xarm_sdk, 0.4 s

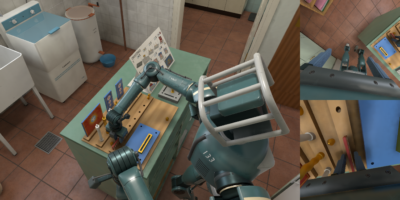R 481 -265 48, 0 -1 -100, -86 51 -1, 26. L 391 145 400, 0 0 -100, 0 -100 0, 110. Base. Camera 331 391 1108, -3 -66 -75, -100 5 -1
right.set_servo_cartesian([481.0, -265.4, 47.8, -179.6, -0.4, -120.7])
right.set_gripper_position(199)
left.set_servo_cartesian([391.0, 144.7, 400.2, 180.0, -0.1, 0.1])
left.set_gripper_position(850)
base.move(0.0, 0.0, 0.0)

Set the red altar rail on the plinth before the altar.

right.set_servo_cartesian([481.0, -265.4, 48.8, -179.6, -0.4, -120.7])
right.set_gripper_position(0)
